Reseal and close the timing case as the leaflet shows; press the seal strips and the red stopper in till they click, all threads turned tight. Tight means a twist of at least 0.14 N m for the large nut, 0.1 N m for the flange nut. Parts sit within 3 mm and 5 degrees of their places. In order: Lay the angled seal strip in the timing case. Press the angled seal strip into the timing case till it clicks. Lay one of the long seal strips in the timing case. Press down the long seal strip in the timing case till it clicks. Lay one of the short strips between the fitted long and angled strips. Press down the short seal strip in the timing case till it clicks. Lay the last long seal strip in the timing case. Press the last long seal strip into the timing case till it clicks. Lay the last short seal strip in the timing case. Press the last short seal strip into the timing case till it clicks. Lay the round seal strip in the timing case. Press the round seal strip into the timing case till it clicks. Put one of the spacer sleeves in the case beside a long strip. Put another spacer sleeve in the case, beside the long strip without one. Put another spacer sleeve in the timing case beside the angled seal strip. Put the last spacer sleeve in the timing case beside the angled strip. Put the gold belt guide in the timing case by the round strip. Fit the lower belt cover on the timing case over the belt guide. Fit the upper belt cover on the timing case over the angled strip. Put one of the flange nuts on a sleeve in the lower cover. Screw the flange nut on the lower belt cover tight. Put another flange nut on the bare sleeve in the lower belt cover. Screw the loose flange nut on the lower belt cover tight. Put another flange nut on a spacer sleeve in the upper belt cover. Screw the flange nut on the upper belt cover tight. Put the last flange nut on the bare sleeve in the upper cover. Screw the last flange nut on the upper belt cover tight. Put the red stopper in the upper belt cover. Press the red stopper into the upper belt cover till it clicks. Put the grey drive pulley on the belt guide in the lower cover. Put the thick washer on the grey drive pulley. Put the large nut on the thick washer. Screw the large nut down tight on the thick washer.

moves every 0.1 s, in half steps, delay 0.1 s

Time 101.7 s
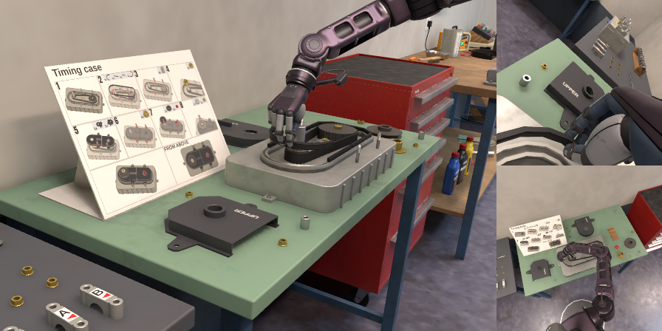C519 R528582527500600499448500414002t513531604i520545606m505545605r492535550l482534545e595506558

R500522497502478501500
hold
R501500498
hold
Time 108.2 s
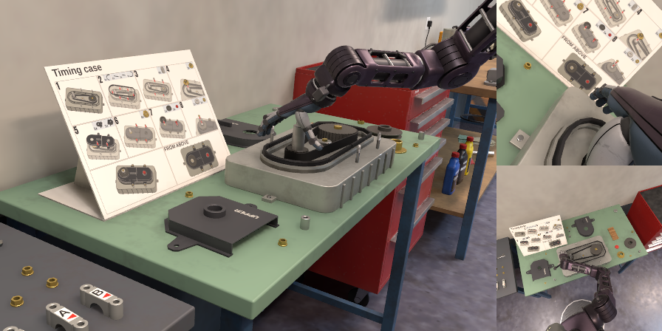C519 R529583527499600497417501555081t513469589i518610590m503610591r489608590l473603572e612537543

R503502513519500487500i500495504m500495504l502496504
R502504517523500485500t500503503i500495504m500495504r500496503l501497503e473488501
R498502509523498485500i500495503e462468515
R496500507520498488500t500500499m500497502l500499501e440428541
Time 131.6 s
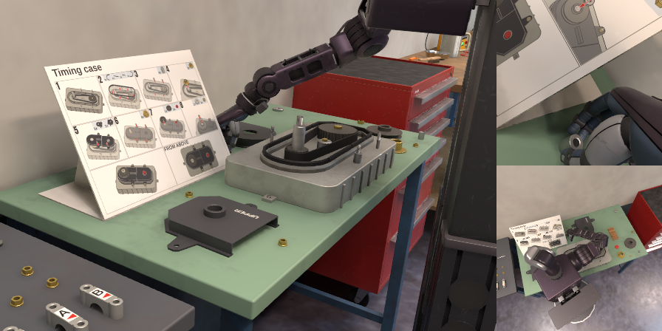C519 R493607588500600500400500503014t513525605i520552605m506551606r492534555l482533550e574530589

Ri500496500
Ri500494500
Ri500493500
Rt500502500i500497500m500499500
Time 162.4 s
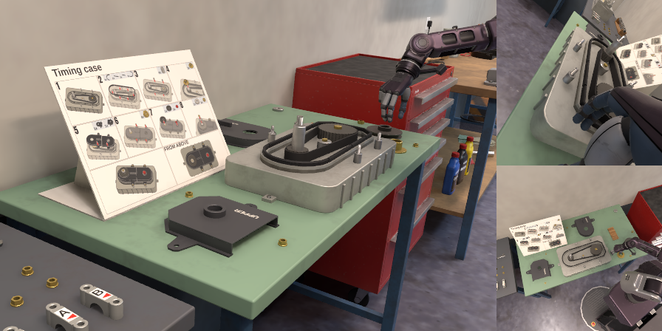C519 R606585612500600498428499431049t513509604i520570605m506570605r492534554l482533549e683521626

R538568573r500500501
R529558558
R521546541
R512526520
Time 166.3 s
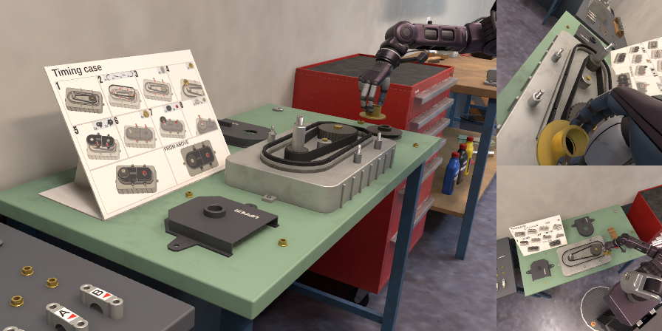C519 R586575598501600501428501431031t513517604i520560605m505561605r492535547l482535543e666528625

R418458411r499501500e399518484
R416462410e394504487
R415464411e390490489
R416468410e389486480
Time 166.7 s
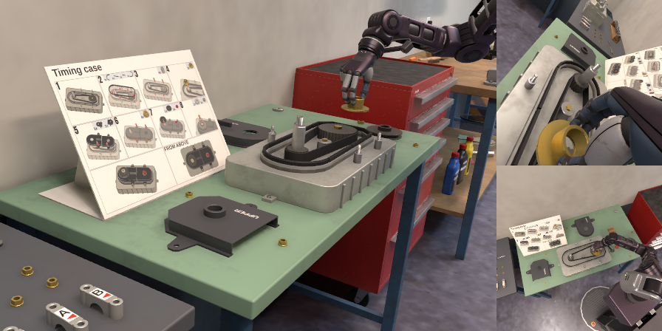C519 R571567582501600501428501431031t513517604i520560605m505561605r491536547l482535543e647533621

R416470410e388480475
R416474410e393482463
R416478410e398490444
R418484408
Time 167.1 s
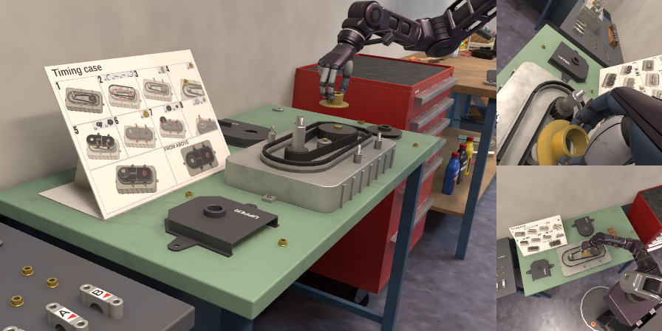C519 R555562565501600501428501431031t513517604i520560605m505561605r491536547l482535543e626530615

R418492408
R429504420
R448518441
R470524464
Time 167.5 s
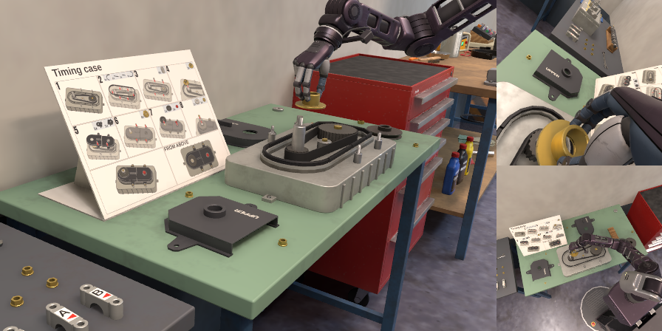C519 R539561549501600500428501431031t513517604i520560605m505561605r491536547l482535543e609529601

Rt500518496m501491497
hold
hold
hold
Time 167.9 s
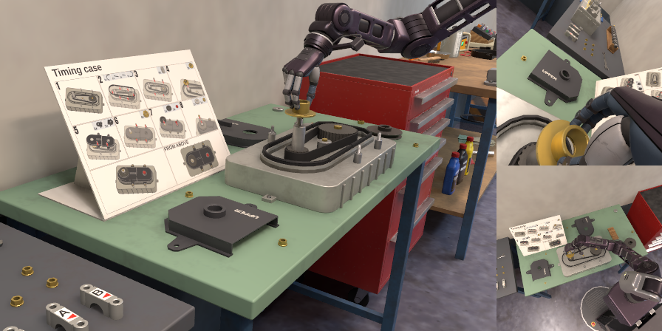C519 R535564545501600500428501431031t512517604i520560605m506561605r491536547l482535543e606530596

hold
hold
R503498497
hold
hold
R503498497
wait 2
R501516496502500501500
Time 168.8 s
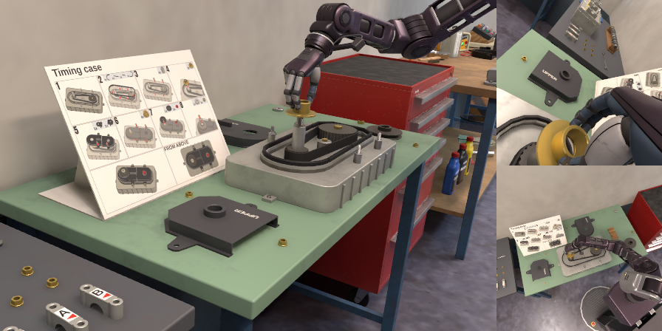C519 R535564545501600500428501431031t512517604i520560605m506561605r491536547l482535543e606530597

R501532496
R501540496502500501500
R503532497t502518495m499491497
R503520497
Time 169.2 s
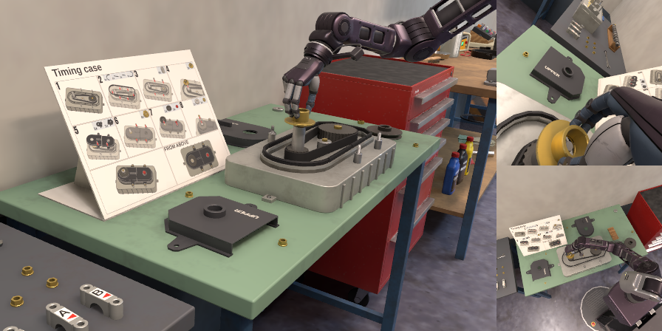C519 R535570544500600501428500431031t512517604i520560605m506561605r491536547l482535543e607531596

hold
hold
hold
R501514498
R501532498
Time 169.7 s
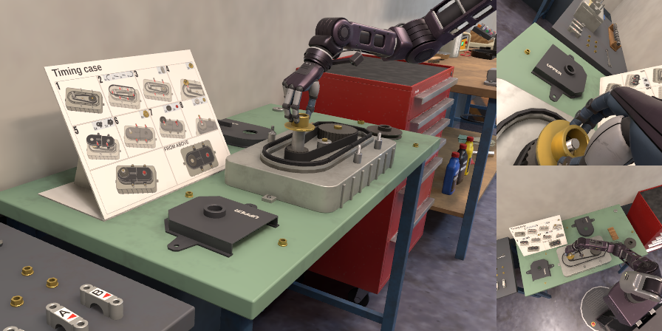C519 R535572544500600501428500431031t513517604i520560605m505561605r491536547l482535543e608532595

R501548498502500501500
R501548498
R501544498
R501534498
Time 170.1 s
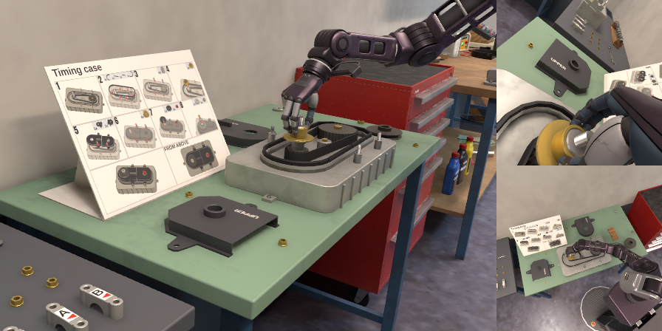C519 R535579545500600501428501431031t513517604i520560605m505561605r491536547l482535543e609534593

R501520498
hold
hold
hold
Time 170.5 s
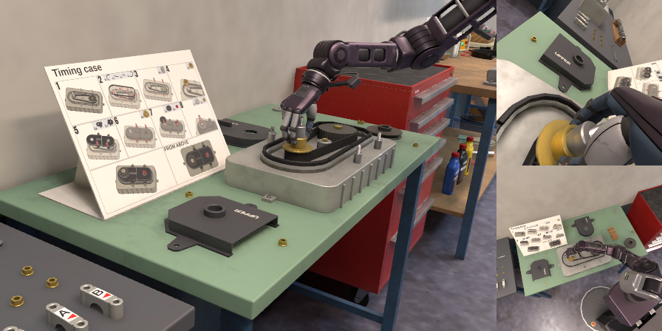C519 R535584545499600501428500431031t513517604i520560605m505561605r491536547l482535543e610536592

R501500498t500509499i499496499m500496499
R500496497t501500500i500499500m500499500
R501472498t500498500i500502500m500502500
R501440498t500496500i500504500m500504500
R502408501500496500500t499494500i500509500m500507500r500500501l500500501
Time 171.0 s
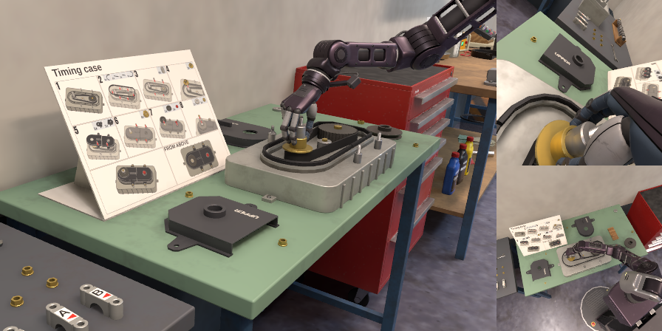C519 R535583545499600501428500431034t513515604i520561606m505562606r491536547l482535543e610535592

R502392507500494500500t499496500i500507500r500499504l501498502
R502388520498492499500t500498500i500503500r500499503l500498504
R503396537498492499500r500499505l500499502e483448551
R504434564500492500500r500499504l500500502e497450566
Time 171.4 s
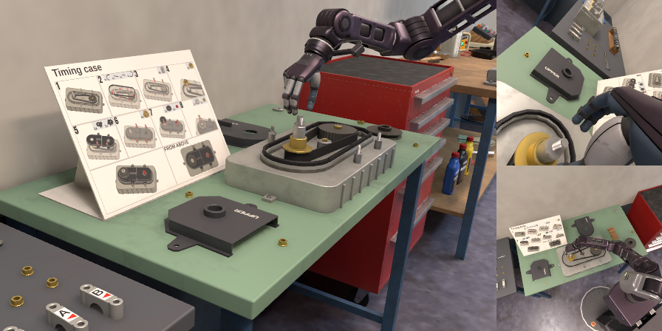C519 R535564546499600501430500429046t513510604i520568606m505568606r491535550l482533545e607530598

R508482585500492500500r500499504e519466565
R508534593500494500500r500500502
R508564587498494499500l500500501
R508584575501494498500l500500501
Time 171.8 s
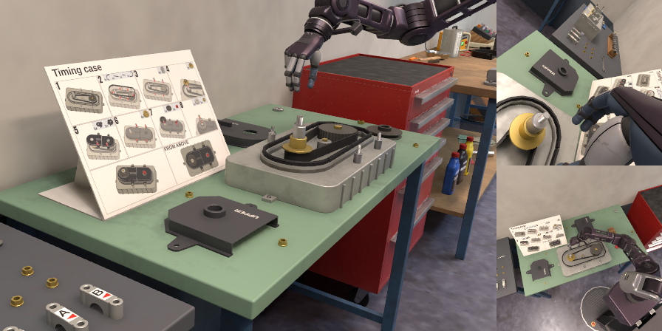C519 R536558561499600501434500425046t513510604i520568606m505569606r491534555l482533547e609523609

R506586562501492498500l500500501
R504578548l501500501
R504558532500496500500l501500501
R504534517l501500501
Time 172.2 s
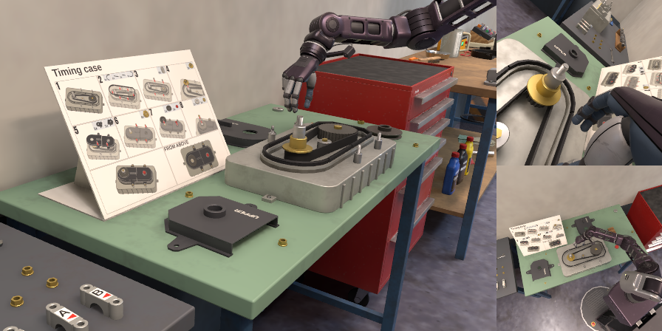C519 R537574574500600501437500422046t513510604i520568606m505569606r491534555l482533548e614526610

Rl500500501
Rl500500501
hold
hold
B503499500
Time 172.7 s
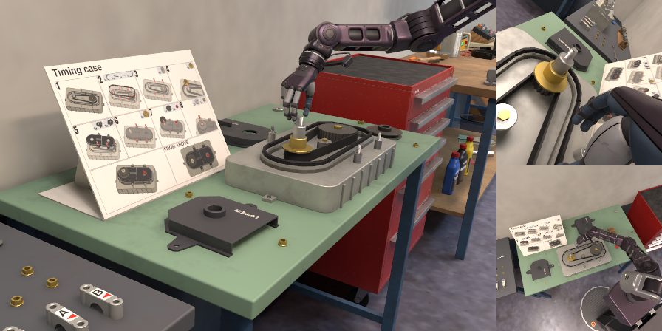C519 R538578576500600501437500422046t513510604i520568606m505569606r491534555l482533550e614527610

B511497500
B522494500
B534491500
B544488500
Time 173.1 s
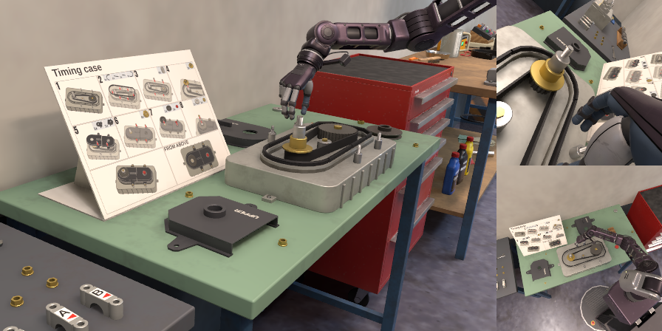C519 R535577578499600501437500422046t513510604i520568606m505569606r491534555l482533550e611527612

B552486500
B558484500
B562483500
B562483500
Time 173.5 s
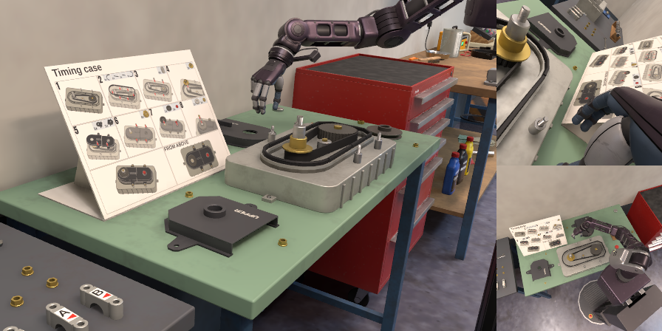C519 R516578589500600501437500422046t513510604i520568606m505569606r491534555l482533550e593527623

B560484500
B555485500
B548487500
B539489500
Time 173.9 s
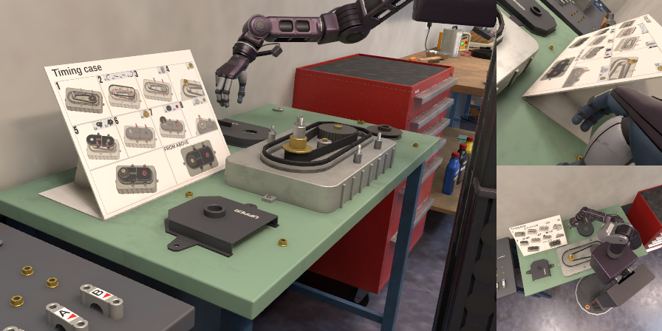C519 R494578602500600500437500422046t513510604i520568606m505569606r491534555l482533550e571527636

B529492500
B517495500
hold
hold
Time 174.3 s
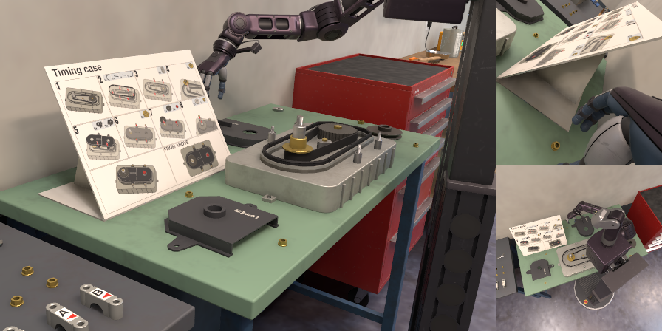C519 R483578609500600500437500422046t513510604i520568606m505569606r491534555l482533550e560527643

hold
hold
hold
R497502500
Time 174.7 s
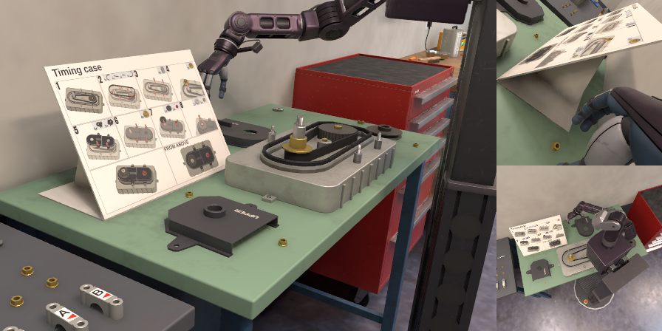C519 R484578609500600501437500422046t513510604i520568606m505569606r491534555l482533550e560527643

R501508498e502508501
R503520497e502522501
R503538497e500540500
R501552498e501550498
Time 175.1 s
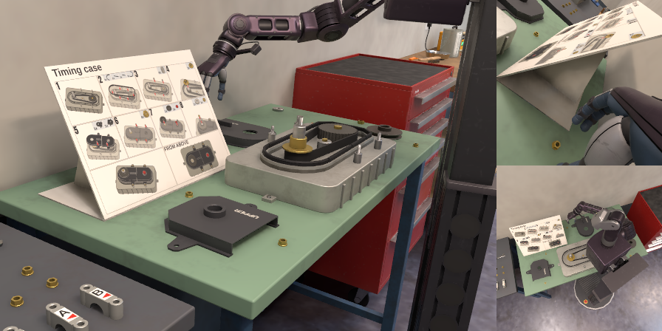C519 R483580609500600501437500422046t513510604i520568606m505569606r491534555l482533550e560529643

R501558498e500554497
R500556497e501552498
R501544496e500548503
R501526496e501534506
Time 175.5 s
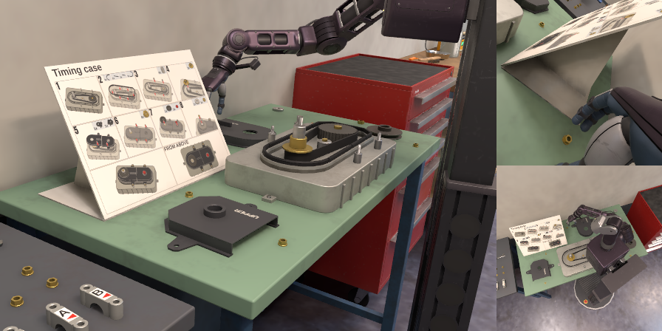C519 R483590609500600501437500422046t513510604i520568606m505569606r491534555l482533550e560539642

R501508498e502516504
hold
hold
hold
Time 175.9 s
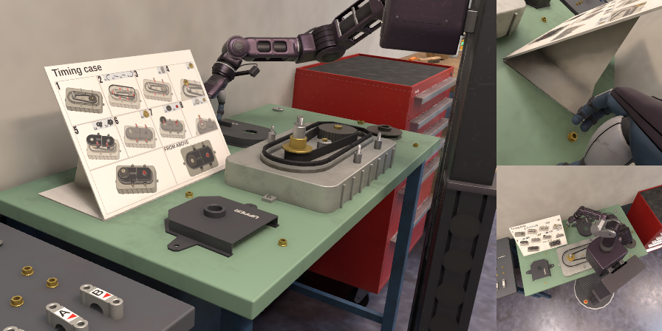C519 R483593609500600501437500422046t513510604i520568606m505569606r491534555l482533550e560543643

hold
R511496522500496500500t500507500i500493500m500492500
R520494548500494500500t500503500i500499500m500498499
R531498578500490500500t500509499i500496499m500496498r500500499l500500499
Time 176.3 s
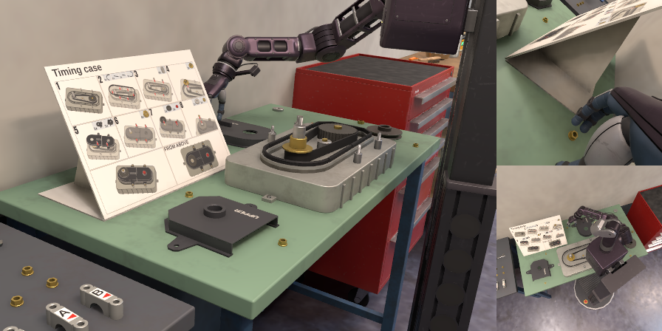C519 R484593611500600501438500421039t513513604i520565606m505565606r491534555l482533550e560543643

R536504595500488500500t500504500i500494500m500494500r500500501l500500501
R538510602500488500500t500504500i500495500m500496501r500500501
R536512598500488500500t500503500i500495500m500496500
R530516577500490500500t500502500l501500500
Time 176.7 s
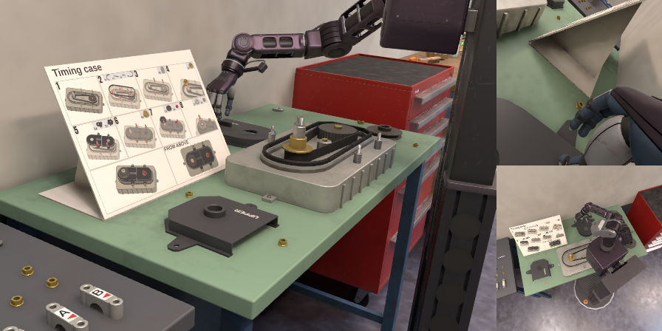C519 R490594629500600500444500417029t513518604i520560606m505560605r491534556l482533550e566540650

R522516555500492500500t500509499i500495499m500495499r500500498l501500498
R513512529t500502500i500498500m500499500r500500499l501500500
Rt500508498i499496499m500496499r500500498l500500499
Rt499497501i500502501m500501501r500500501l500500501
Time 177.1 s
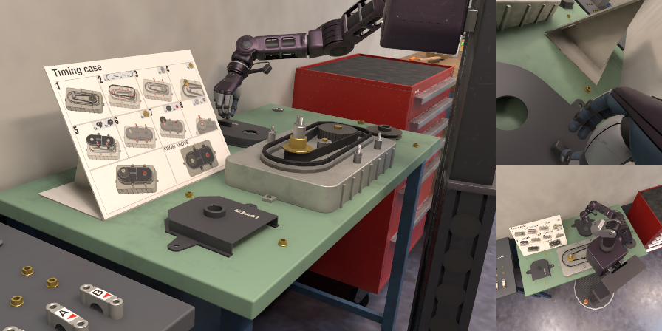C519 R494597639499600500448499415020t513524604i520556605m505557605r491534555l482533550e568539652

hold
hold
R501514498501500498500t500498500i500501500
R501526498
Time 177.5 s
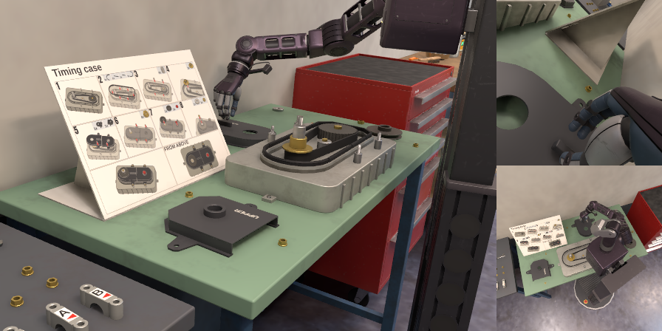C519 R494597639500600500448500415024t512522605i520557606m505557605r491534556l482533550e568539652

R500530497
R500524497
R500514497
hold
